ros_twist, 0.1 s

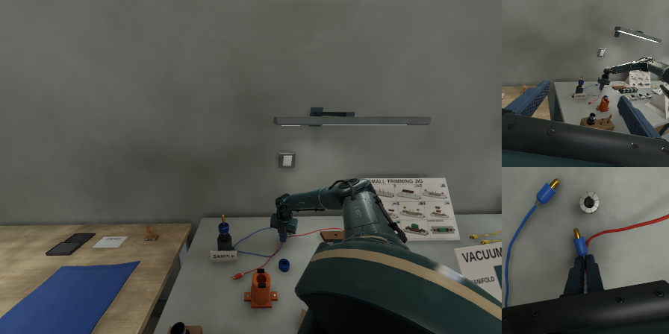R 371 -657 31, 4 -14 -99, -97 -25 -1, 6. L 383 111 400, 28 -96 -7, -96 -28 -3, 110. Base. Head -51 18. Camera 88 -72 592, 60 -74 -32, -78 -63 0

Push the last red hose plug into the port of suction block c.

right_twist: {linear: {x: -0.004, y: 0.027, z: -0.029}, angular: {x: 0.00, y: 0.00, z: 0.00}}
right_gripper: {position: 0.000}
left_twist: {linear: {x: 0.000, y: 0.000, z: 0.000}, angular: {x: 0.00, y: 0.00, z: 0.00}}
left_gripper: {position: 0.110}
cmd_vel: {linear: {x: 0.000, y: 0.000}, angular: {z: 0.00}}
head: {pan: 0.00, tilt: 0.00}
